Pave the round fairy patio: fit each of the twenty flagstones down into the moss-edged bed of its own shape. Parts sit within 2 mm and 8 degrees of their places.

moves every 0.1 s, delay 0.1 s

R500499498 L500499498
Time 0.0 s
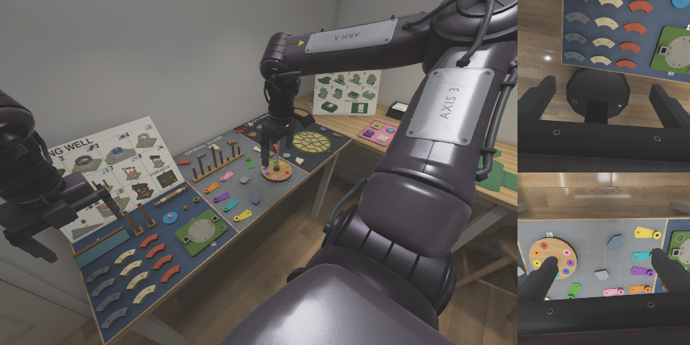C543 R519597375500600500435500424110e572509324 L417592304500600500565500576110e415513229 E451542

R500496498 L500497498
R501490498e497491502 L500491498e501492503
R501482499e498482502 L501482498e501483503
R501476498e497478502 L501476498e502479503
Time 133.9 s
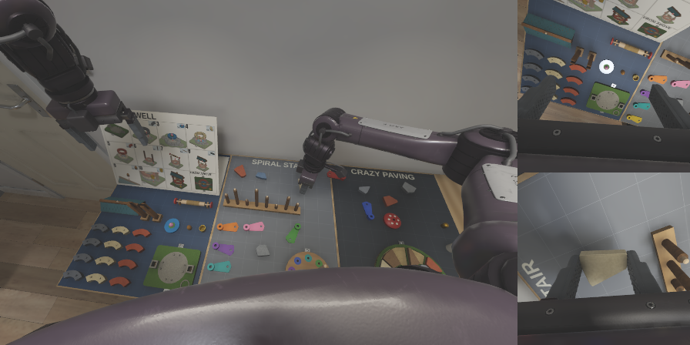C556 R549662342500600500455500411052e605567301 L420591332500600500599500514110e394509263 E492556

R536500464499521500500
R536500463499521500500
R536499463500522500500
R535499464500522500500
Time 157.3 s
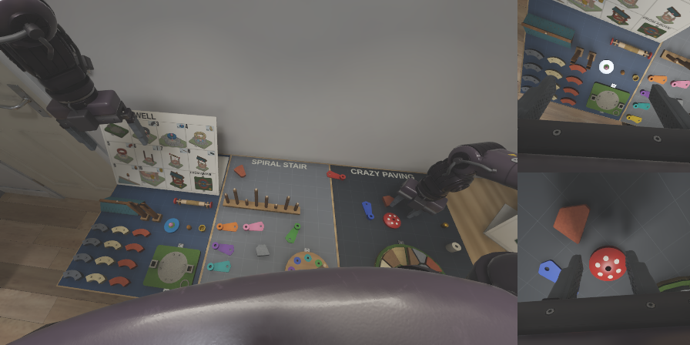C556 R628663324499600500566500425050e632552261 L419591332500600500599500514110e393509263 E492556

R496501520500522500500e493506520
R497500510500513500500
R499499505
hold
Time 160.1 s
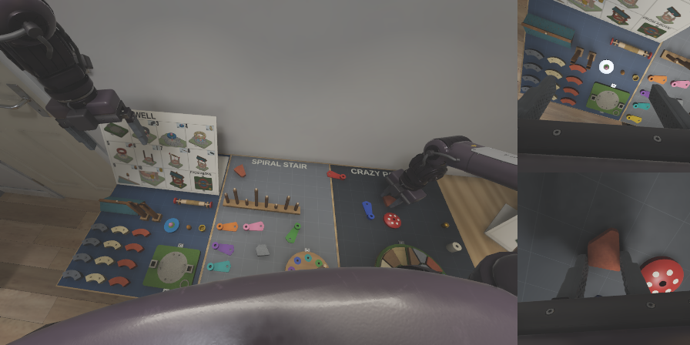C556 R626672334500600500534500406037e627558273 L420591332500600500599500514110e393509263 E492556

R497477488500496500500
R495478477500491500500
R493484466500486500500
R491492456500482500500
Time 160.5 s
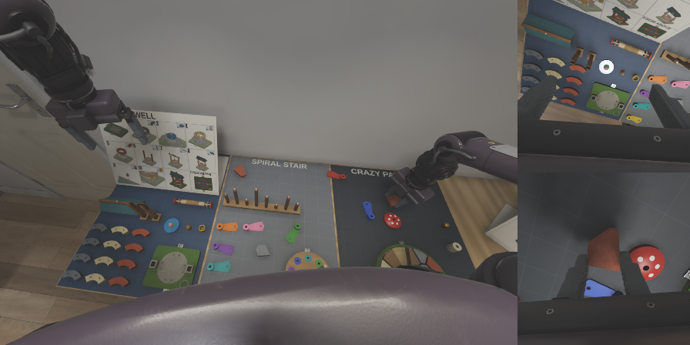C556 R625663329500600500541500409037e631554265 L420591332500600500599500514110e393509263 E492556

R490497452500479500500
R489499452500477500500
R489500453500476500500
R490499453500476500500
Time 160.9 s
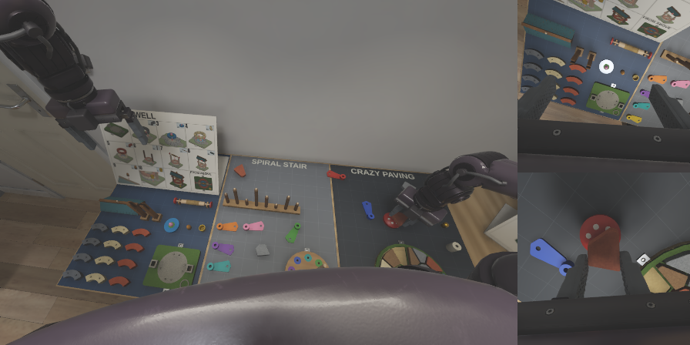C556 R621661310501600500567500426037e634547251 L419590332500600500599500514110e393509263 E492556

R490499452500477501500
R490499453500477501500
R490500453500476500500
R490501454500476500500e495484479
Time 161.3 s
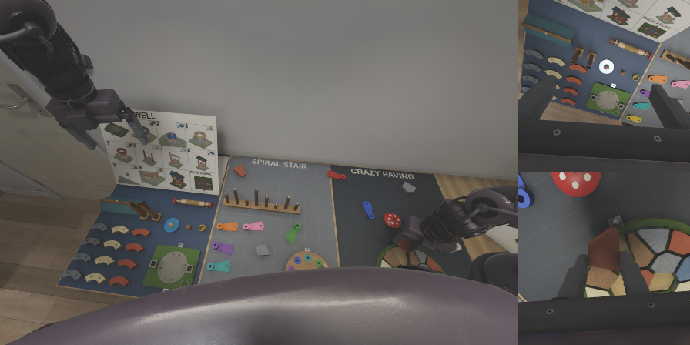C556 R616661289500600500589500455037e633538238 L420591333500600500599500514110e394509264 E492556

R491503460500479500500
R493505470500483500500
R496506480499489500500
R498505490500494500500
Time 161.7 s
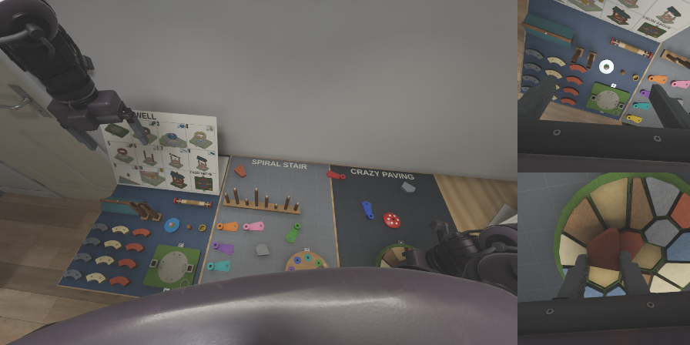C556 R613663272500600500599500486037e631533231 L420591333500600500599500514110e394509264 E492556

R499503496500497500500
hold
hold
hold
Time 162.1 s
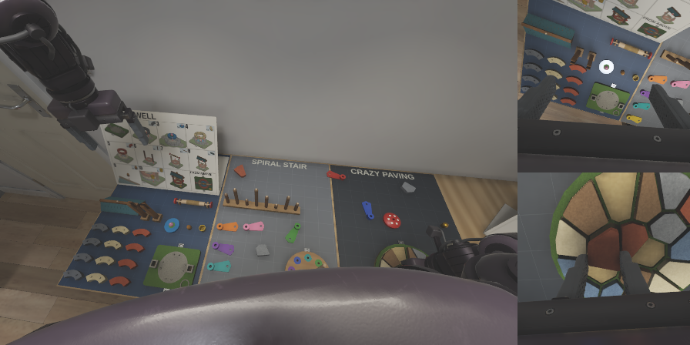C556 R612665269500600500600500492037e631532232 L420591333500600500599500514110e394509264 E492556

R500504499
R500509499
R499509500
R499507500501500500510
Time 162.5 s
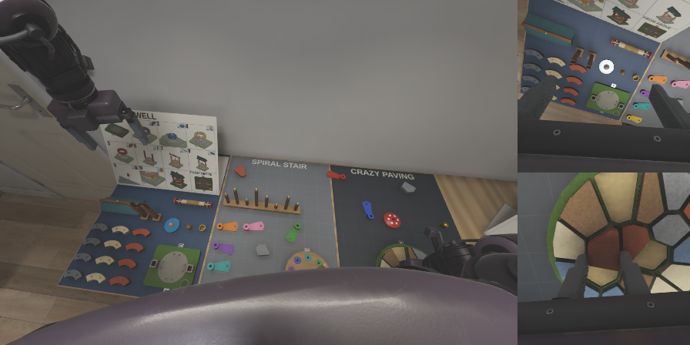C556 R612668269500600500600500491037e632534234 L420591333500600500599500514110e394509264 E492556

R500503499501500500507
R500500498
hold
R499499499
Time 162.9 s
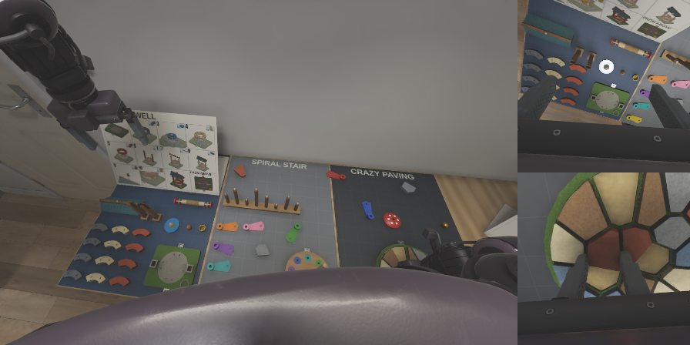C556 R613669269500600500600500491038e632535235 L420591333500600500599500514110e394509264 E492556

hold
hold
hold
R499490499
R497482501500500500507
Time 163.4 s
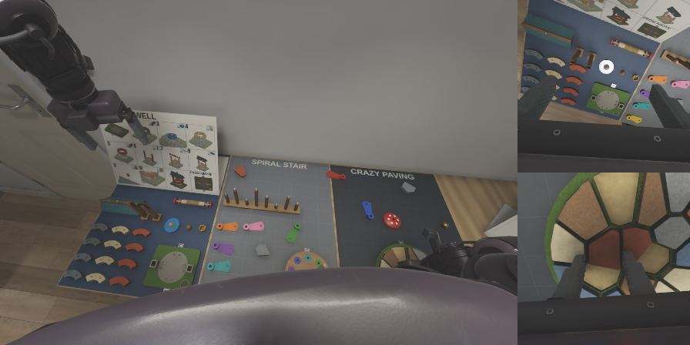C556 R612669269500600501600500491044e632535235 L420591333500600500599500514110e394509264 E492556

R487485508499498499500
R474492518500495499500
R463497525500494500500
R458499527500494500500
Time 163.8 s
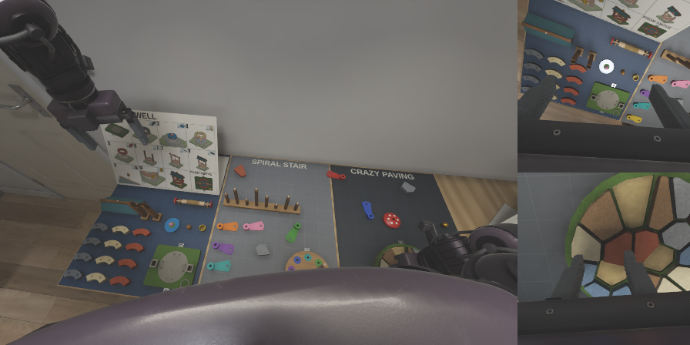C556 R607663274500600500600500495051e632534235 L420591333500600500599500514110e394509264 E492556

R454499526500494500500
R453499524500494500500
R452499521500494500500
R451500518500494500500
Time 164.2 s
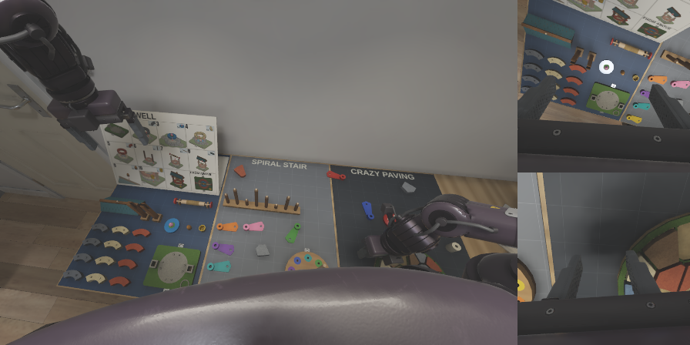C556 R587663285500600500600500505051e634546250 L420591333500600500599500514110e394509264 E492556

R450500515500494500500
R449499512500494500500e479529553
R448499509500494500500
R448499506500494500500
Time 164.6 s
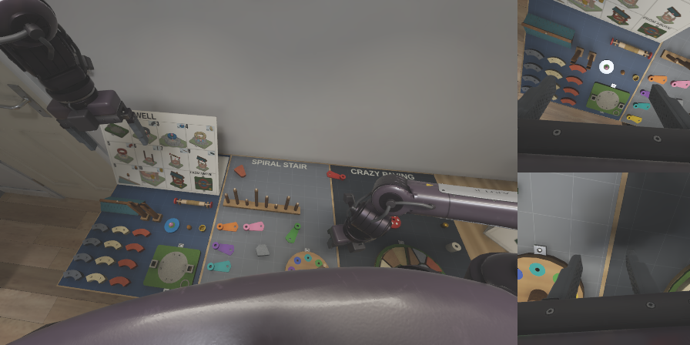C556 R565663293500600500599500514051e628560272 L420591332500600500599500514110e394509263 E492556

R448500501500494500500
R447500499500494500500e456522546
R446500496500494500500e449514547
R447499494500494500500e442502547
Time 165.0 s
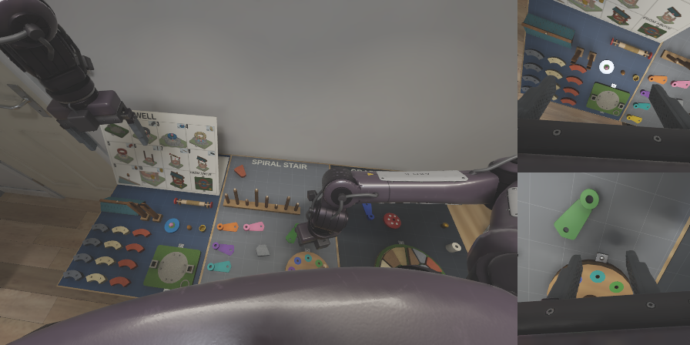C556 R542663294500600500597500523051e611571293 L420591332500600500599500514110e394509263 E492556

R447499491500494500500e437493544
R450499488500493500500e435489536
R458500487500493500500e444491524
R467501489500494501500e456491515
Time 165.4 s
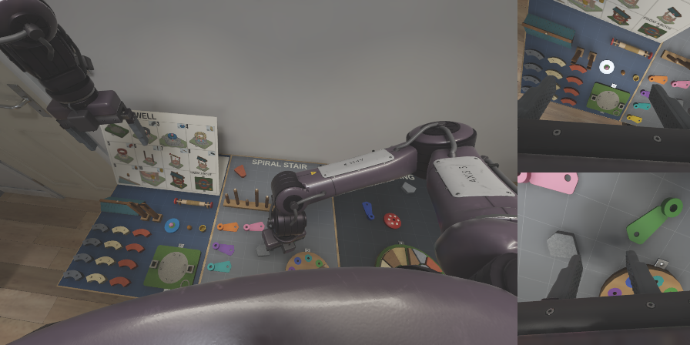C556 R519663291501600500595499532051e584570311 L420591332500600500599500514110e394509263 E492556

R478501492500495501500e471495508
R489501495e485500503
R496500497500499501500
hold
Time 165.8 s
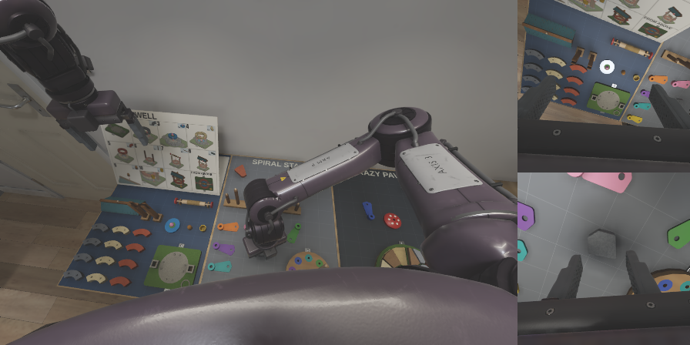C556 R508664288501600500592499539051e570568316 L420591332500600500599500514110e394509263 E492556

hold
hold
hold
hold
R502500499
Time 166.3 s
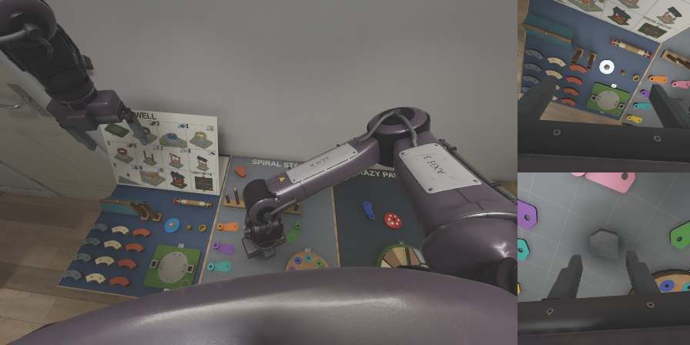C556 R508664287500600500592500539051e570568316 L420591332500600500599500514110e394509263 E492556

R503500499
hold
hold
hold
R500512499500501500500
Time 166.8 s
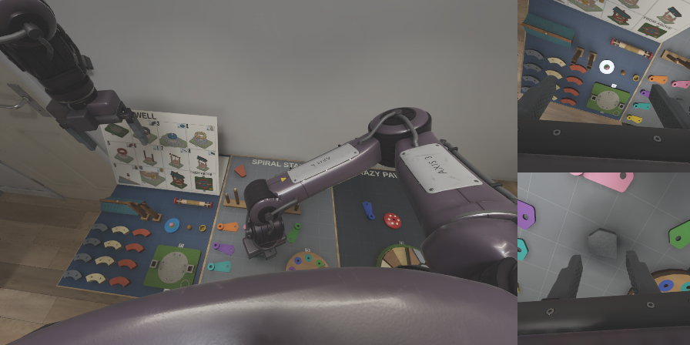C556 R508664287500600500592500539051e570568316 L420591332500600500599500514110e394509263 E492556

R500524499500503500500
R501520499
R501510500
R501504500
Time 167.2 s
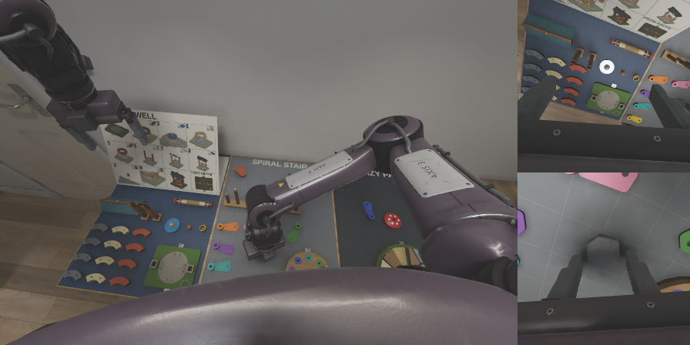C556 R508671287500600500593500537051e570572315 L420591332500600500599500514110e394509263 E492556

hold
hold
R501499499500500500480
hold
R501500499
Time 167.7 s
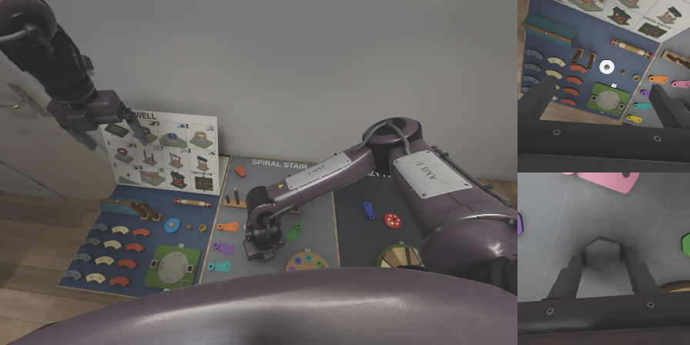C556 R508672288500600500593500537051e570573314 L420591332500600500599500514110e394509263 E492556

hold
hold
hold
hold
R501500499500500500490
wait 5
R501491499
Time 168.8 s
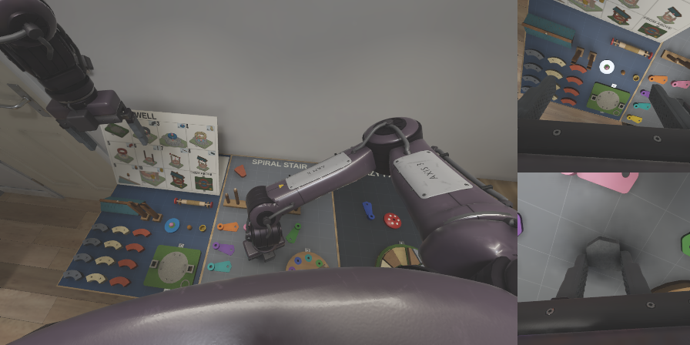C556 R508672288500600500593500537038e570573314 L420591332500600500599500514110e394509263 E492556

R503481499500501500500
R513477503501506500500
R525478506501511500500
R540485508500518500500
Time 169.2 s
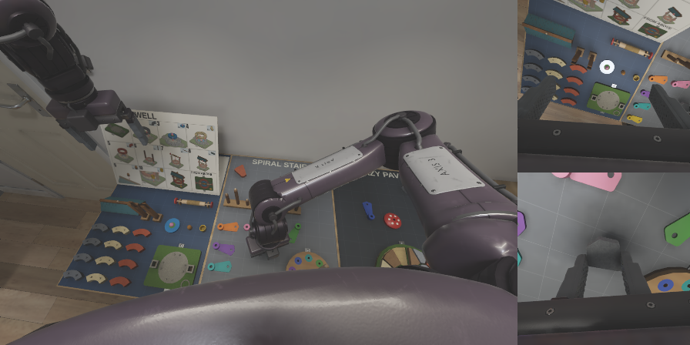C556 R512664288500600501595500531038e573569315 L420591332500600500599500514110e394509263 E492556

R550493509500524500500
R555498508500527500500e560487475
R556499506500529500500
R555499503500530500500
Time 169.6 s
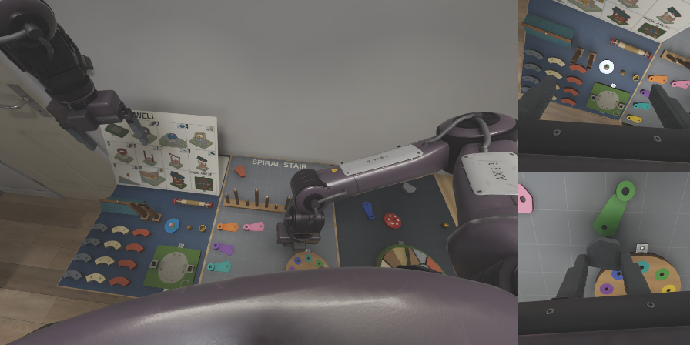C556 R533662292500600500600500494038e596564307 L420591332500600500599500514110e394509263 E492556

R555500500500531500500
R554500498500531499500
R554500496500531499500
R555500494500531500500
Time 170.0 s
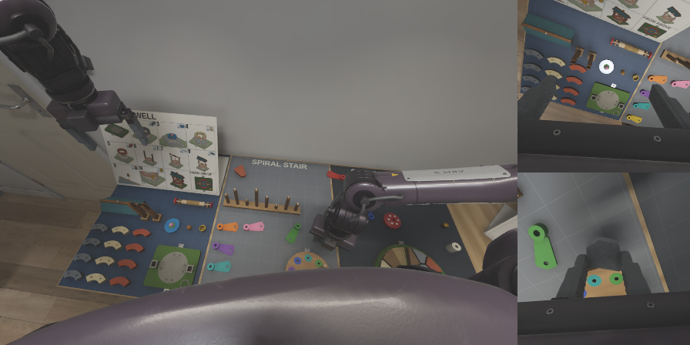C556 R557662293500600500586500448038e620558286 L420591332500600500599500514110e394509263 E492556

R555499491500530500500
R554499487501530500500
R552499485501531499500
R552499483500531499500e505487442
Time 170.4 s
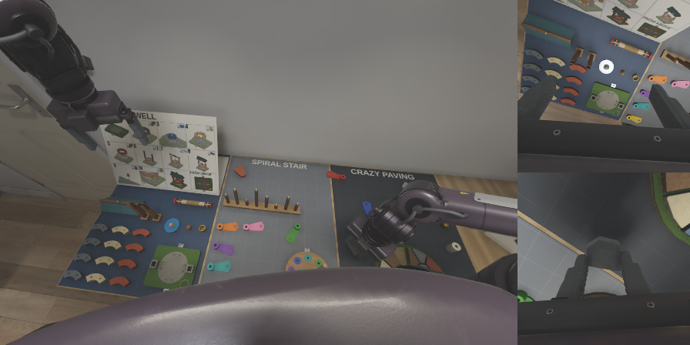C556 R581662289500600500552500415038e633551257 L420591332500600500599500514110e393509263 E492556

R551500480500530500500e499488443
R549500477500531500500e495488449
R549499475500531500500e492489456
R548499473500530500500e489490458
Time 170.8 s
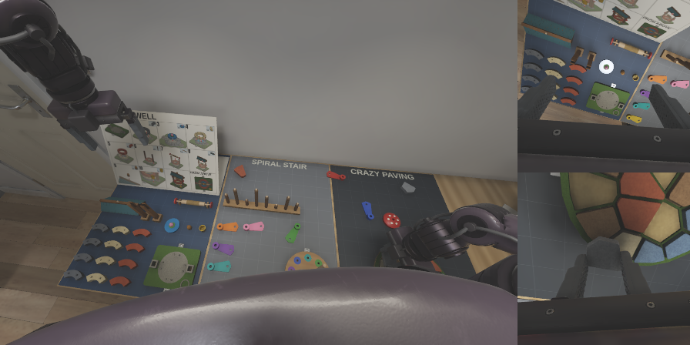C556 R604662280500600500507500400038e633545232 L420591333500600500599500514110e394509264 E492556

R545500472500530499500e488491463
R537503475500527499500e490497474
R528505480500522500500e494499486
R517506487500514500500e497500493
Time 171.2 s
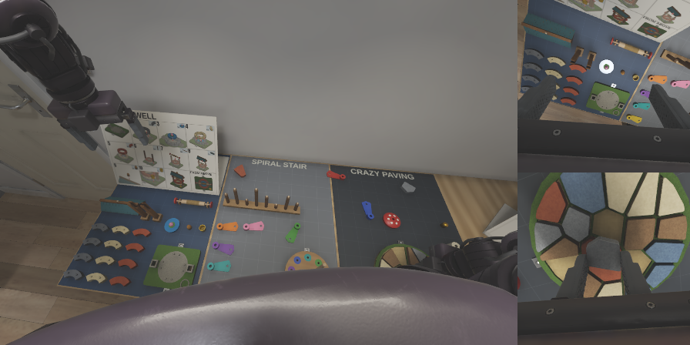C556 R623663269500600500464500407038e628542216 L419591333500600500599500514110e394509264 E492556

R509506493500508500500
R503503497
hold
hold
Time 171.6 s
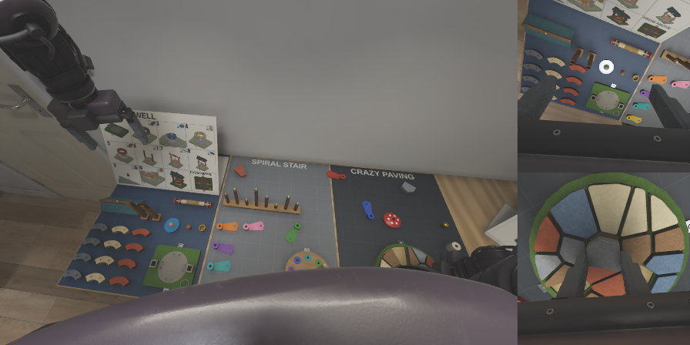C556 R626665266500600500454500411038e627542213 L419591333500600500599500514110e394509264 E492556

hold
hold
R499499499
R498499499
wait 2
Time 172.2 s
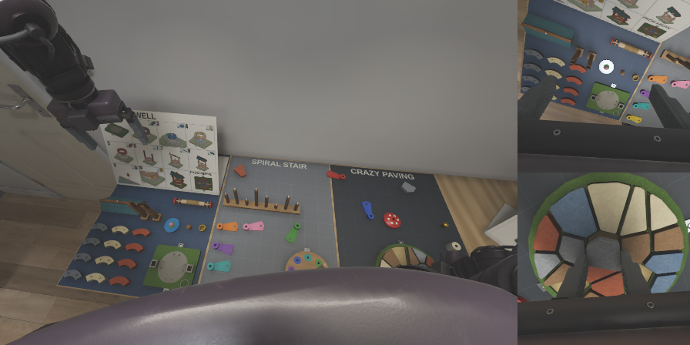C556 R626665266500600500454500411038e627542213 L419591333500600500599500514110e394509264 E492556

hold
R499504499
R499509499500499500500
R500509500
R500507500500500500510
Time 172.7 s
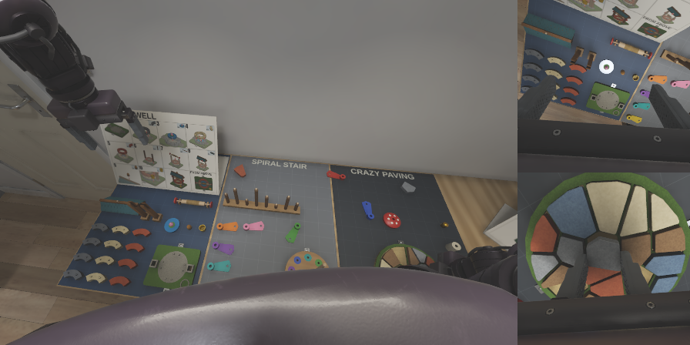C556 R626667266500600500455500411038e628542215 L420591333500600500599500514110e394509264 E492556

R499503499500500500507
hold
hold
hold
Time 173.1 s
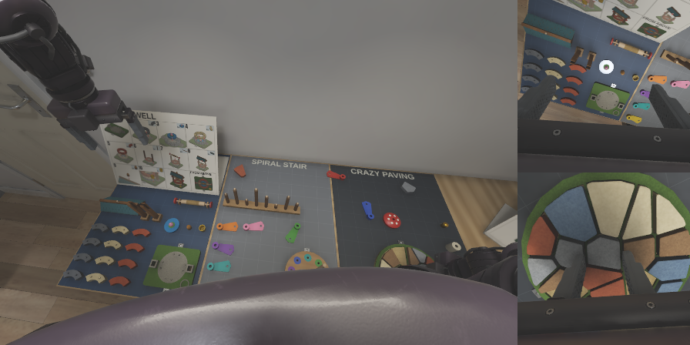C556 R626669266500600500455500411048e628543216 L419591333500600500599500514110e394509264 E492556

hold
hold
hold
hold
R499490499
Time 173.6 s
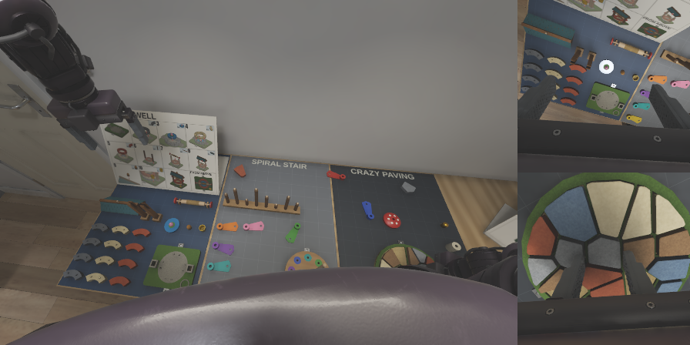C556 R626669266500600500455500411045e628543216 L419591333500600500599500514110e394509264 E492556

R500482501501500500508
R504485513500502500500
R508492528500504500500e508509518
R512497541500504500500e512514530
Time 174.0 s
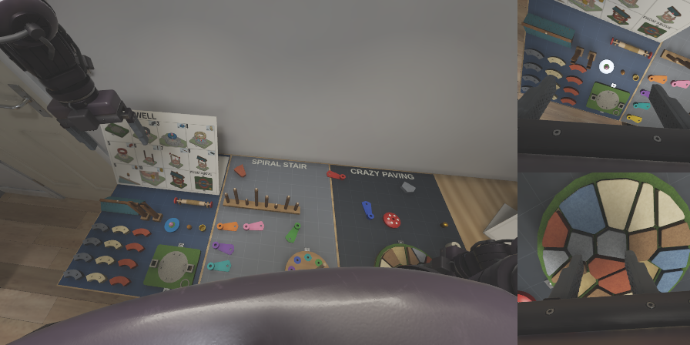C556 R628663271500600500453500412053e628542216 L420591333500600500599500514110e394509265 E492556

R515499547500504500500e512513536
R516499548500504499500e511512541
R514499547500504500500
R514498547500504500500
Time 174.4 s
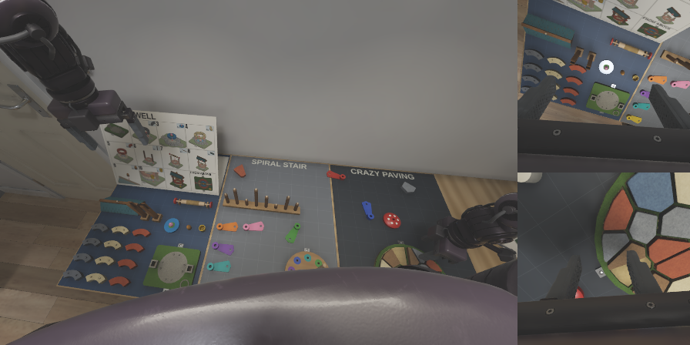C556 R634663291500600500448500415053e632547230 L419591333500600500599500514110e393509264 E492556

R514498547500504499500
R515499547501504499500
R515499547501504500500
R515499547500504500500
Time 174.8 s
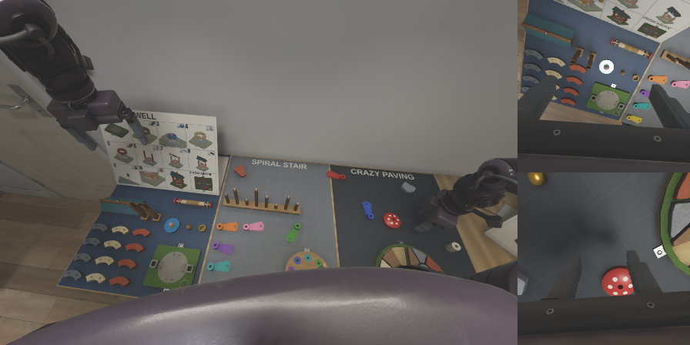C556 R641663313500600500442500418053e634550250 L419591333500600500599500514110e393509263 E492556

R514499547500504499500
R514498547500504499500
R515498546501505500500e479507553
R512499539501505500500
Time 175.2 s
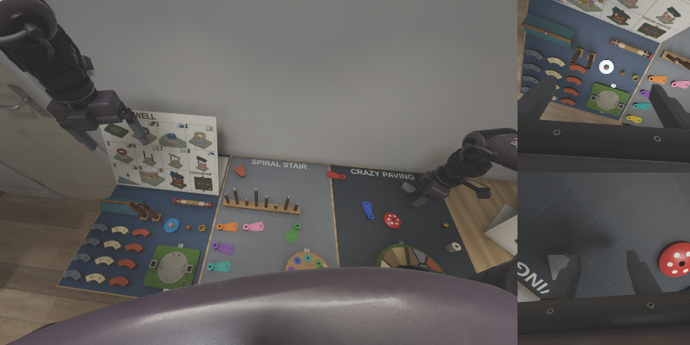C556 R647663334500600500437500422053e629553271 L419591332500600500599500514110e393509263 E492556

R510498531501504499500
R507500518500503499500
R504500510500502499500
hold
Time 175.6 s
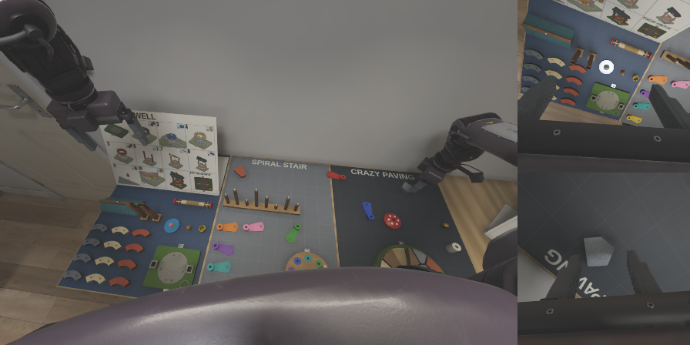C556 R652664346500600500433500426053e620557287 L419591332500600500599500514110e393509263 E492556

R500499499
hold
hold
hold
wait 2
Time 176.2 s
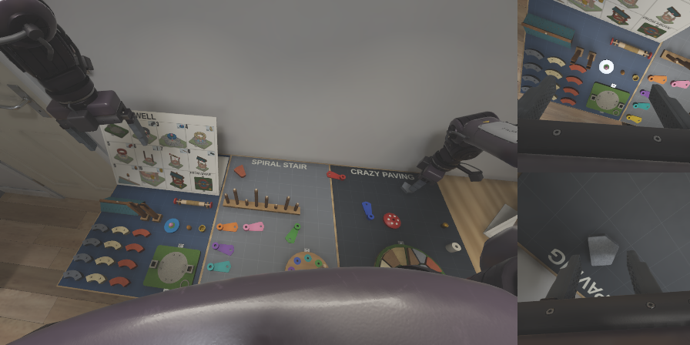C556 R652664347500600500432500426053e618558289 L419591332500600500599500514110e393509263 E492556

R499498498
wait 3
R499511498500501500500
R499523498
R498520499
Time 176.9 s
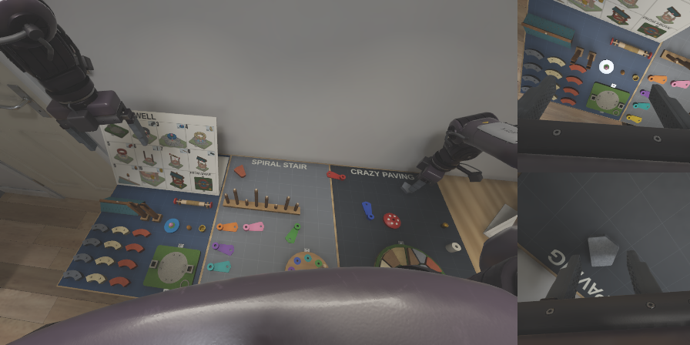C556 R652666347500600500432500427053e618559289 L419591332500600500599500514110e393509263 E492556

R499509499
R500502499
hold
hold
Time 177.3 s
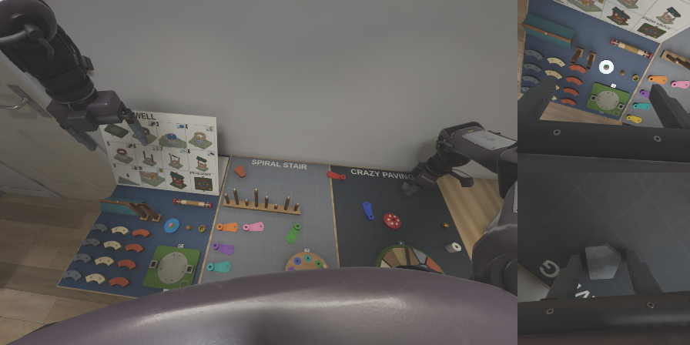C556 R652672347500600500432500427053e615564291 L419591332500600500599500514110e393509263 E492556

R499498498500500500481
hold
hold
hold
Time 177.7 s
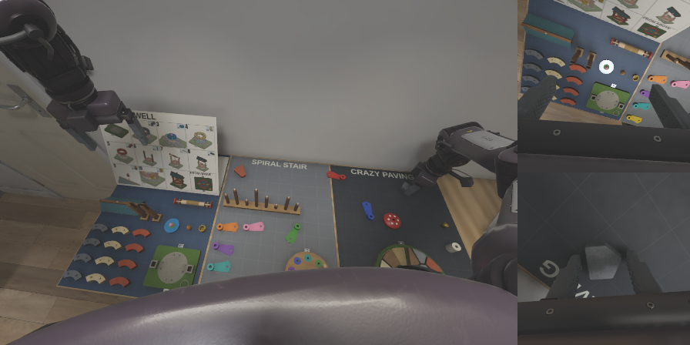C556 R652672347500600500432500427046e615564292 L419591332500600500599500514110e393509263 E492556

hold
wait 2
R498499498501500500490
hold
R499499499500500500500
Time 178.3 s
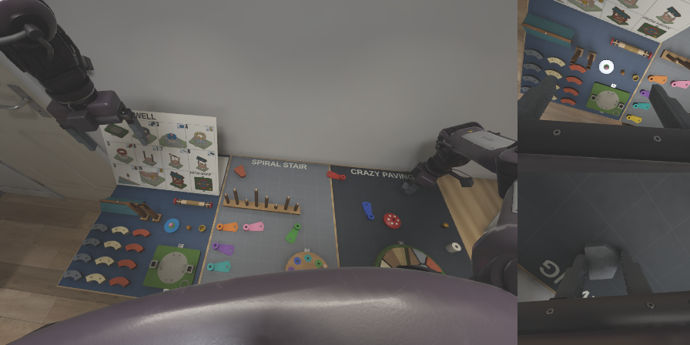C556 R652672347500600500432500427040e615564291 L420591332500600500599500514110e393509263 E492556

R499499499
hold
R499497498
R499490498
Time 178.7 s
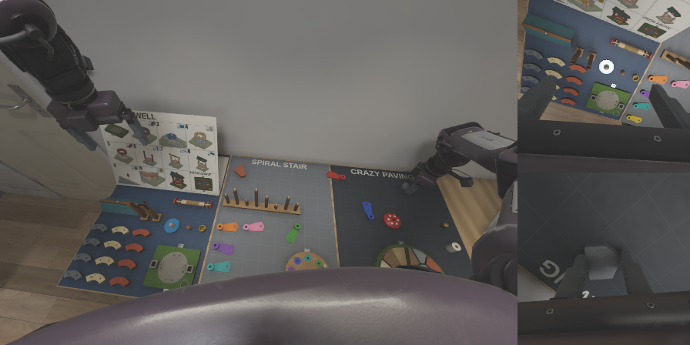C556 R652672347500600500432500427040e615564292 L420591332500600500599500514110e393509263 E492556

R498481496
R494476487500498500500
R488477476500496500500
R483484464500495500500
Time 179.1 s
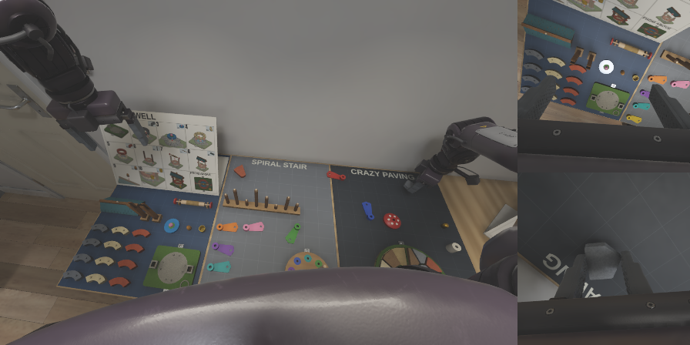C556 R651666345500600500433500426040e620558286 L419591332500600500599500514110e393509262 E492556

R478492455500495500500
R476497452500495501500
R475499452500495501500
R475500453500495500500
